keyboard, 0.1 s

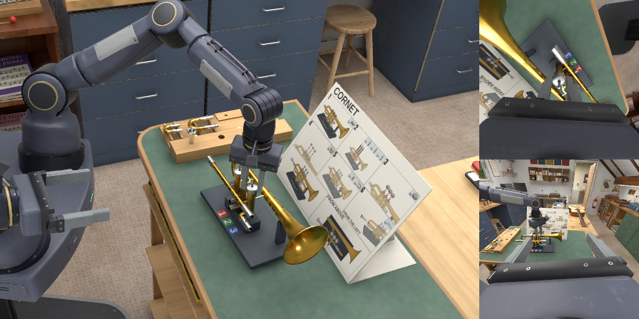R -197 732 735, 90 15 42, 44 -13 -89, 110. L 98 972 1034, -1 100 0, -96 -1 27, 26. Base. Camera 1130, 5 65 75, 100 -7 0

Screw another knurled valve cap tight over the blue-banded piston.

L> e3 z15
